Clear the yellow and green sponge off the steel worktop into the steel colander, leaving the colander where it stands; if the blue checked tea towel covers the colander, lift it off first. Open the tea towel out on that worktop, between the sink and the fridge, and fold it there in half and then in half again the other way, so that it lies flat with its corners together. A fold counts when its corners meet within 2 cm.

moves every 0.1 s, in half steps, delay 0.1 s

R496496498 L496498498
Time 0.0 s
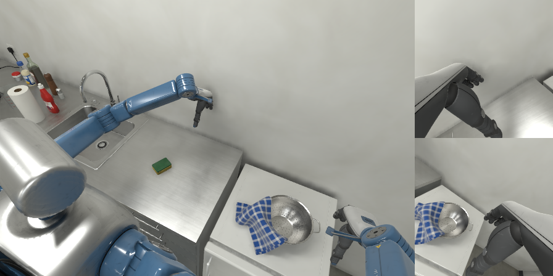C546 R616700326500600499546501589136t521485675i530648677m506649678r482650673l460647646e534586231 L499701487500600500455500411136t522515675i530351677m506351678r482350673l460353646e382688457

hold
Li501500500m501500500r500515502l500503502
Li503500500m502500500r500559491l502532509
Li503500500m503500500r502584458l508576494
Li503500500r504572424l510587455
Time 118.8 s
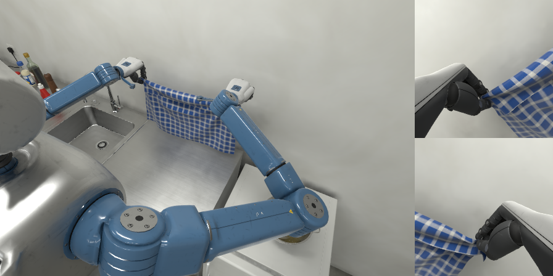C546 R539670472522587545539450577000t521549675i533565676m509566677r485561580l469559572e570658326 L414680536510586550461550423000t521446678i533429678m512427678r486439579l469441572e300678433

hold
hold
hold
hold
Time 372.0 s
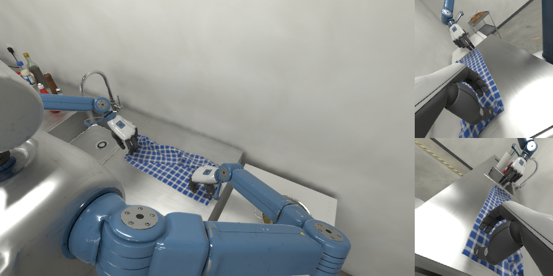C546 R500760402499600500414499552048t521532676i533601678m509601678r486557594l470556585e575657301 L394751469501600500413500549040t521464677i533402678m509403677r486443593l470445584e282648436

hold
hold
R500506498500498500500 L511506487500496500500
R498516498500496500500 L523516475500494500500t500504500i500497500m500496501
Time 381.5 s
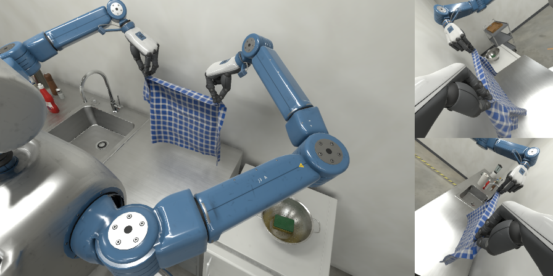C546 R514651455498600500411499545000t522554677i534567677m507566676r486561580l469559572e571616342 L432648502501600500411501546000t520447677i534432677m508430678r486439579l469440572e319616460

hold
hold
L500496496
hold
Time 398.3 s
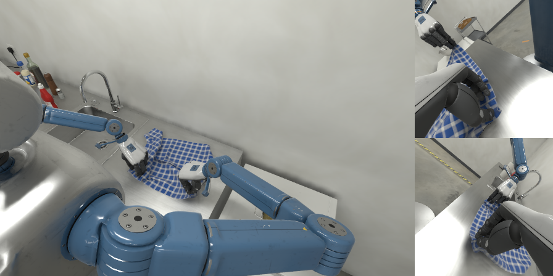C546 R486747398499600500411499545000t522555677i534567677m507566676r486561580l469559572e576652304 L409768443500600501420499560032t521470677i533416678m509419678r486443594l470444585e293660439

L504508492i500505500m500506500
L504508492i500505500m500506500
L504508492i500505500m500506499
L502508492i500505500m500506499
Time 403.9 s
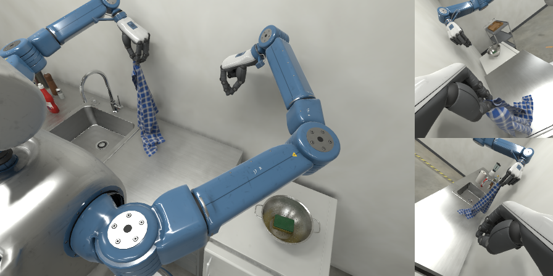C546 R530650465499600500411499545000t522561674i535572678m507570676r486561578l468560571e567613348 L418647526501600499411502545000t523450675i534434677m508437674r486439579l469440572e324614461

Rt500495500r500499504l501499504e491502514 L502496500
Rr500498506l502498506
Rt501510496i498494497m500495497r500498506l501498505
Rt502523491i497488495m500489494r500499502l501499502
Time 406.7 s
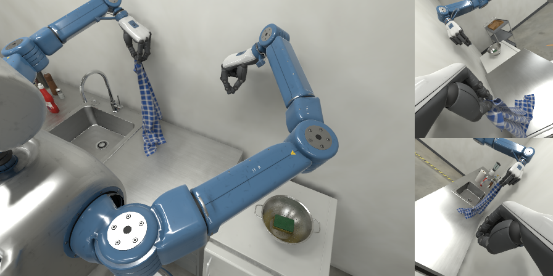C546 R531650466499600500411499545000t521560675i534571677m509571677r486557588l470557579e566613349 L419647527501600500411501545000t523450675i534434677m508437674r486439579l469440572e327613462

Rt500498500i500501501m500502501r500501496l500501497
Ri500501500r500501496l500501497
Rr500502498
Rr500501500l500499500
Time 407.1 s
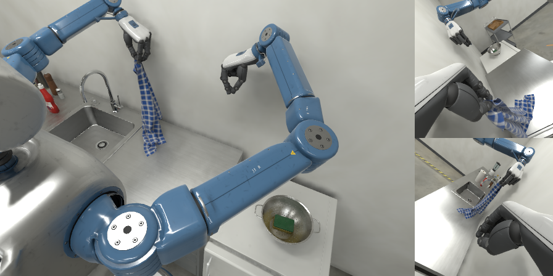C546 R531650466499600500411499545000t521558675i534573678m508573677r486558583l470558575e566613349 L419647527501600500411501545000t523450675i534434677m508437674r486439579l469440572e327613462

Ri500499500m500499500r500501502l501499502
hold
Rt500501500r500500502
Rt500502500i499499499l500500501
R498500496 L500498496
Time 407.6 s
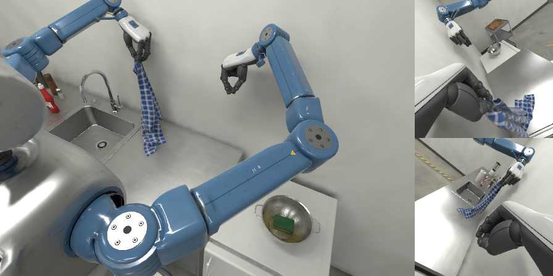C546 R531650466499600500411499545000t521558675i534572678m508572678r486559586l470557577e566613349 L419647527501600500411501545000t523450675i534434677m508437674r486439579l469440572e327613462

R488512499500502500500t500495501i500506501m501506501r499499502l501499502 L494504498
R476528503500504500500t500483501i502515501m501518501r499500503l500499502 L488510501
R458548508500508500500t501479501i501520501m500523500r500500503l500500504 L484514503
R445564513500510500500t500480500i500521500m500519499r500500503l500500504e491530514 L482516505
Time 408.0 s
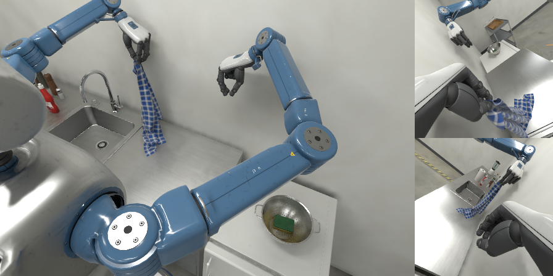C546 R527654467499600500412499547013t521548677i535582678m509584678r486558588l469556579e566614350 L417648528501600500411501545000t523450675i534434677m508437674r486439579l469440572e326614461

R437576513500512500500i499515500m500512500r500500503e491530514 L482516505
R433578515502512502500r500500503l500500502e489536517 L482516503
R431582513502512502500l501499502e487540519 L482516501
R431582515502512500500r500499502 L484514503
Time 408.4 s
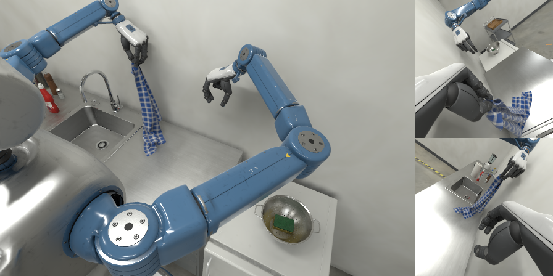C546 R514670471499600499416500555045t521533676i534600678m509600678r486559592l469556583e566620351 L413653530501600500411501545000t523450675i534434677m508437674r486439579l469440572e324615461

R431582515502512500500 L484514503
R431580515502512502500r500499501 L484516503
R431582513502512502500e477538527 L484516503
R431582513504514500500e475534529 L484516503
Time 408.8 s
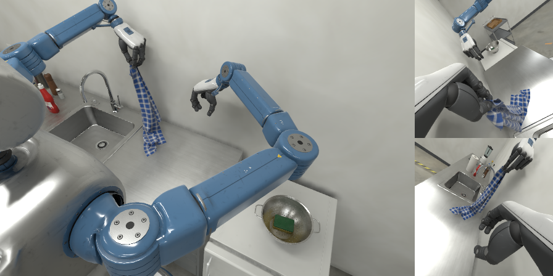C546 R499688475499600499422500562046t521533676i534600678m509600678r486557593l470555585e562628355 L410657531501600500411501545000t523450675i534434677m508437674r486439579l469440572e322617461

R431582513504514500500e472534533 L482514503
R429580513502512502500 L482514501
R431580515502512502500 L484516503
R431582517504512500500 L486516503
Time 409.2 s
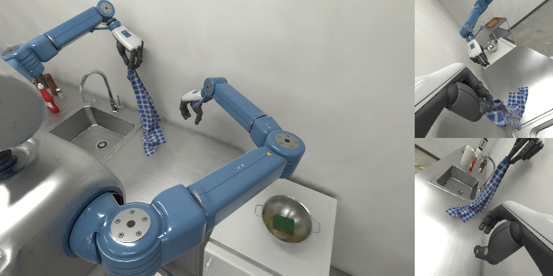C546 R482708479499600499429500570046t521533676i534600678m509600678r486557593l470555585e556636363 L405661533501600500411501545000t523450675i534434677m508437674r486439579l469440572e320620460

R431578521504512500500 L486516503
R433574521502512500500e450536544 L484516503
R437566523502510500500e448532545 L484514503
R441562523504508500500e448534541 L484514503
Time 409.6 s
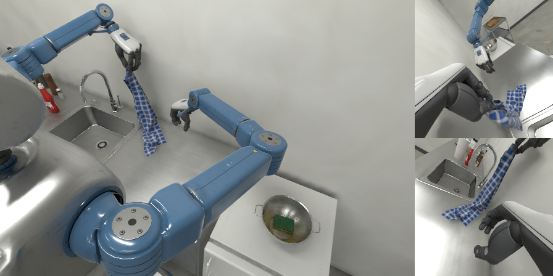C546 R468724484500600499435500576046t521533676i534600678m509600678r486557593l470555585e546643371 L402665534501600500411501545000t523450675i534434677m508437674r486439579l469440572e319621460

R443558523504508500500e446538539 L484516501
R443554525504506500500e442538539 L484516501
R441554525502506500500e438540537 L484516503
R443554529502506500500e434536537 L484514503
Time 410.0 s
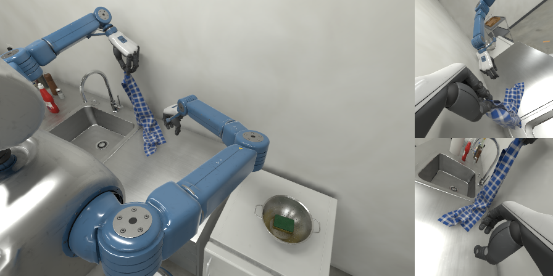C546 R457736489500600500438500578046t521533676i534600678m509600678r486557593l470555585e538648376 L398669536501600500411501545000t523450675i534434677m508437674r486439579l469440572e318622459

R443554529502508500500e430536537 L484514503
R447548529e431534531 L484514503
R457536520504504500500e441528527 L486512503
R471526513504504500500 L490510500
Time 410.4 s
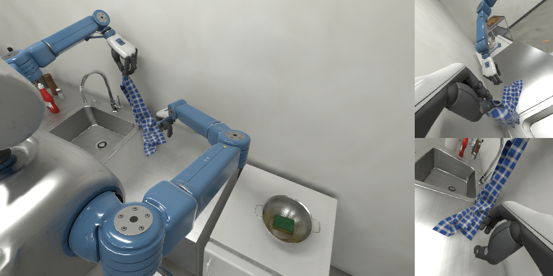C546 R445747496499600499441500581046t521533676i534600678m509600678r486557593l470555585e525654383 L395673537501600500411501545000t523450675i534434677m508437674r486439579l469440572e317624459

R486512505 L496504496
hold
hold
hold
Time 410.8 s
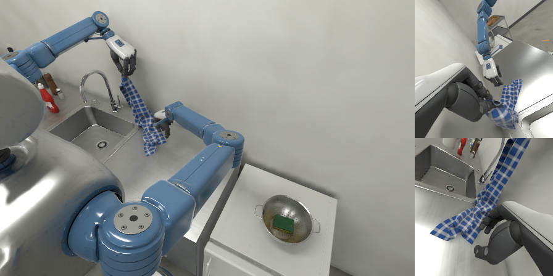C546 R443750497500600501442499582046t521533676i534600678m509600678r486557593l470555585e521657385 L394674538501600500411501545000t523450675i534434677m508437674r486439579l469440572e317624459

hold
hold
R498496496 L500496496
R498496494 L500494494
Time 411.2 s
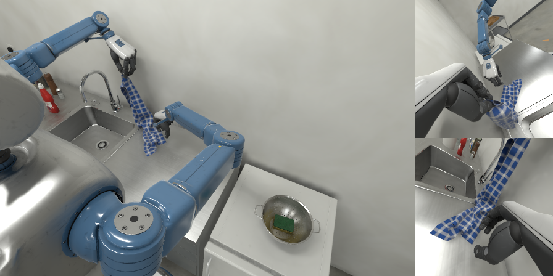C546 R443750497500600501442499582046t521533676i534600678m509600678r486557593l470555585e521657385 L393674538501600500411501545000t523450675i534434677m508437674r486439579l469440572e317624459

hold
hold
R502496496
hold
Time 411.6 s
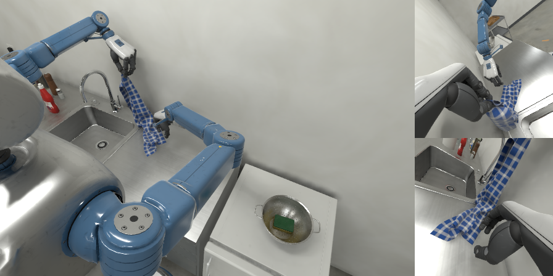C546 R442749497500600501442499582046t521533676i534600678m509600678r486557593l470555585e521657385 L393674538501600500411501545000t523450675i534434677m508437674r486439579l469440572e317624459

hold
hold
hold
hold
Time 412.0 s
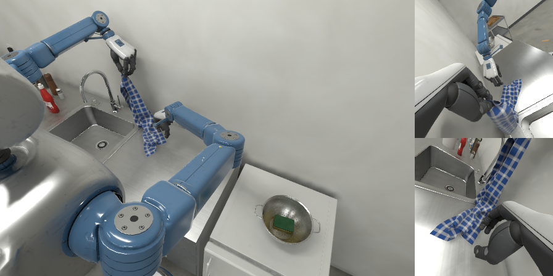C546 R442749497500600501442499582046t521533676i534600678m509600678r486557593l470555585e521657385 L393674538501600500411501545000t523450675i534434677m508437674r486439579l469440572e317624459

hold
hold
hold
hold
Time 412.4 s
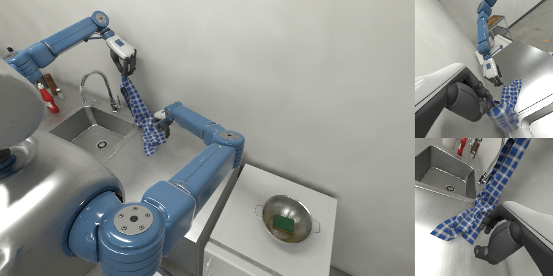C546 R442749497500600501442499582046t521533676i534600678m509600678r486557593l470555585e521657385 L393674538501600500411501545000t523450675i534434677m508437674r486439579l469440572e317624459

hold
hold
hold
hold
hold
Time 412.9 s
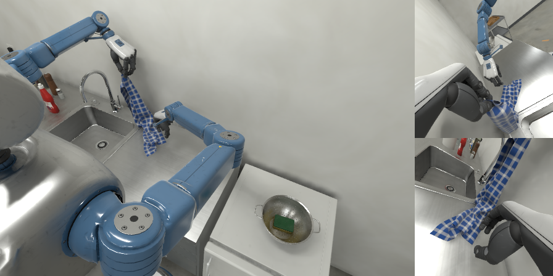C546 R442749497500600501442499582046t521533676i534600678m509600678r486557593l470555585e521657385 L393674538501600500411501545000t523450675i534434677m508437674r486439579l469440572e317624459

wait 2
R494510504500506500500i500498499m500499499
R485526515500512500500t500504499i500496499m500497499r500500499l500500499
R477540523500516500500t500501500i500499500m500499500r500500501l501500500
R475546529500518500500t500502500r500499500l501500500
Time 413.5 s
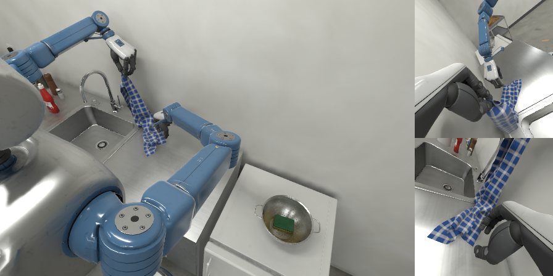C546 R440755501499600500448500586042t521535676i534598678m509598677r486557593l470555584e515660387 L393674538501600500411501545000t523450675i534434677m508437674r486439579l469440572e317624459

R475546529502518500500t500499501r500500501l500500501
R477544527504516500500m500501500
R487536517504512500500e440538507 L502496494
R494528504e456536500
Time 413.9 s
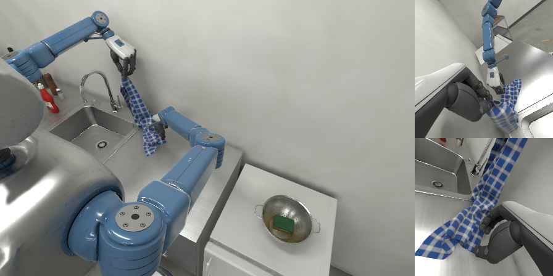C546 R435765507499600500458500591044t521534677i534599678m509599678r486557594l469555585e503666389 L393674538501600500411501545000t523450675i534434677m508437674r486439579l469440572e317624459

R500524498e466528500
R500524498502502500500
R500524496
R500520496
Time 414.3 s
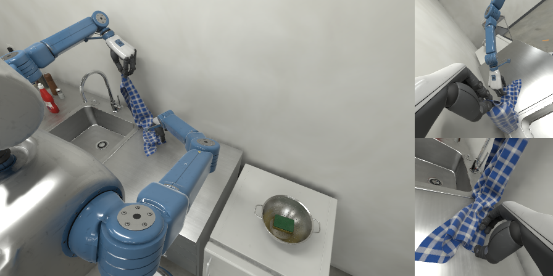C546 R435770507499600500459500591044t521534677i534599678m509599678r486557594l469555585e500670389 L393674537501600500411501545000t523450675i534434677m508437674r486439579l469440572e317624459

R500512496502500498500
Ri500498500m500498500
R502512496i500495500m500495500
R502512498i500495500
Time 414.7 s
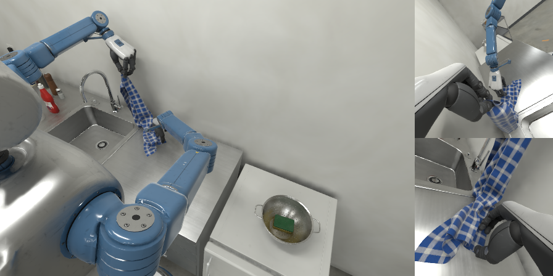C546 R435770507500600500459500591043t521533677i534597678m509597678r486557594l469555585e498670389 L393674537501600500411501545000t523450675i534434677m508437674r486439579l469440572e317624459

R500512498i500495500m500495500
R500512498i500494500m500495500
R500512498t501502500i500494500m500495500
R500512498i500494500m500495500
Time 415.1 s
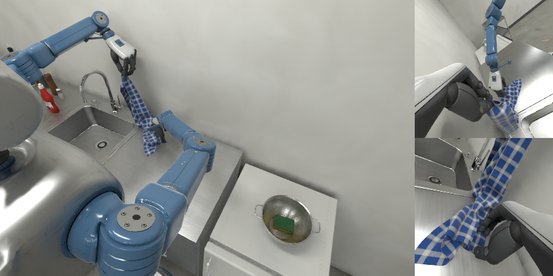C546 R434770508501600499459501591039t520531677i534591678m509592678r486557594l469555585e497670390 L393674537501600500411501545000t523450675i534434677m508437674r486439579l469440572e317625459

R502512498i500494500m500495500
R502512498i500494500m500495500
R500512498i500494500m500495500
R500512498i500493500m500495500
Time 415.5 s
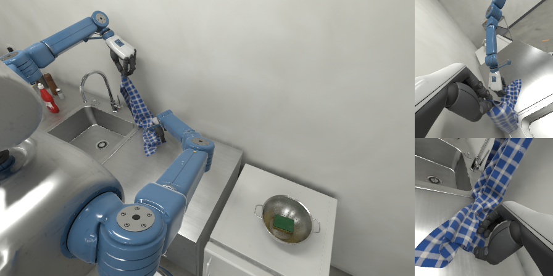C546 R434770509501600499459501591033t520530677i534584678m509585678r486557594l469555585e495670390 L393674537501600500411501545000t523450675i534434677m508437674r486439579l469440572e317625459

Ri500493500m500495500
R500512496i500493500m500495500
R500512498i499493499m500495500
Ri499493499m500495500
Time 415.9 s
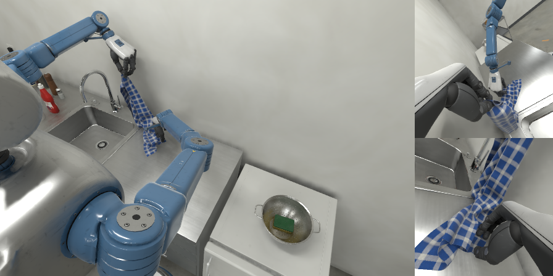C546 R434770510501600500459500591026t520531677i534576679m509579678r486557594l469555585e494670390 L393674537501600500411501545000t523450675i534434677m508437674r486439579l469440572e317624459

R500512496i500494499m500495500
R500512498m500495500
Rm500494500
Rt502513498i499498499m499497498r500500499l501500499
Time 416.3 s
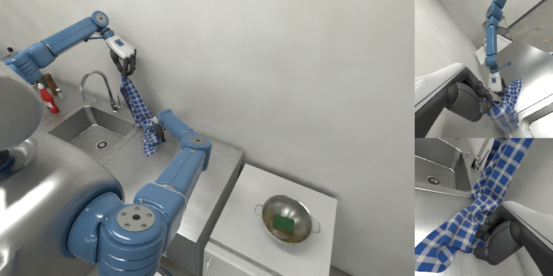C546 R433770511501600499459501591021t520529677i534570678m509573678r486557594l469555585e493670391 L393674537501600500411501545000t523450675i534434677m508437674r486439579l469440572e317624459

Rt503527495i497492497m499493495r500500496l501501497
R502510494t504538491i495486495m498488493l501501496
Rt504534490i496486494m499488493r500500496l501501496
R502508494t504530490m499487494r500500496l501501496
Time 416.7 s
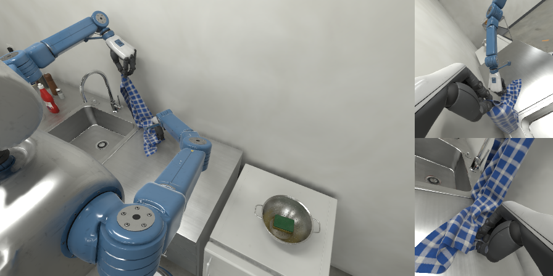C546 R433771511501600500459501591000t520546675i532567677m508568675r486557590l470556582e493670391 L393674537501600500411501545000t523450675i534434677m508437674r486439579l469440572e317625459

Rm499487494r500500496
Rt504528491r500501496l500501497
Rt504529490r500501496l500500497
Rt504530490r500501496l500501497
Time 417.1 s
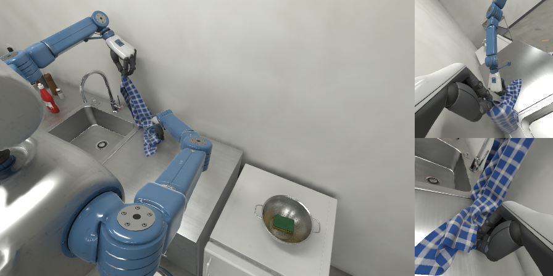C546 R433771511500600500459500591000t521547675i534566677m511567676r486558586l470557577e493670391 L393674537501600500411501545000t523450675i534434677m508437674r486439579l469440572e317624459

Rr499501496l500501497
Rr499501497l500501497
Rr499501497
Rr500502498l500501498
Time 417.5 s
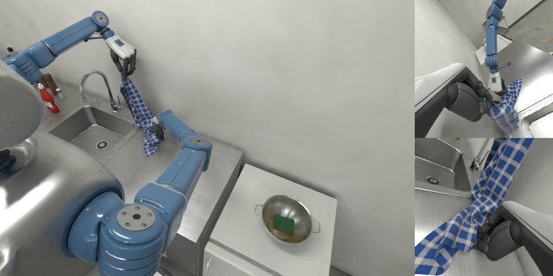C546 R433771511500600501459500591000t521547675i535566677m511568677r486559581l469559574e493670391 L393674537501600500411501545000t523450675i534434677m508437674r486439579l469440572e317624459

R500506492
R500494492r500502499 L502494496
R502476492 L502492496
R502458492t504530489 L500490496
R504444492 L500488494
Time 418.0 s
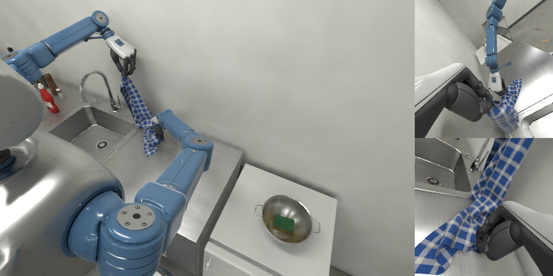C546 R433769510500600500459500591000t521547675i535566677m511568677r486561579l469560572e495670390 L393673538501600500411501545000t523450675i534434677m508437674r486439579l469440572e317624459

R509442488500496502500e522474505 L502486492
R515440483500492502500 L502488494
R529436475500486500500 L506488494
R540430466498480500500 L510488492
